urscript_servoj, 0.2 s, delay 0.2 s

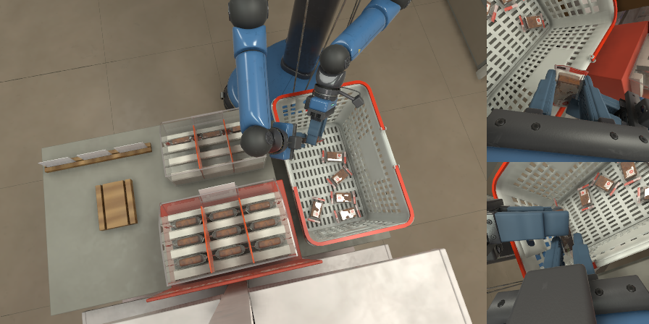R joints -32 46 40 38 -100 -71, 470 188 289, -52 39 -76, 85 35 -40, 18. L joints -12 -23 127 -24 -62 -81, 445 222 293, 71 22 -67, 70 -20 68, 35. Torso joints 666. Base. Camera 828 198 1210, -23 -13 -96, -48 88 0
servoj([-0.5602, 0.7943, 0.6945, 0.6617, -1.7455, -1.2419]) # right
rq_move(207) # right
servoj([-0.2061, -0.3979, 2.2111, -0.4255, -1.0796, -1.4148]) # left
rq_move(161) # left
set_torso([0.666])
set_base([0.000, 0.000, 0.0000])

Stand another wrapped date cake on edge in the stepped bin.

rq_move(224) # right
rq_move(162) # left
set_base([0.000, 0.000, 0.0001])
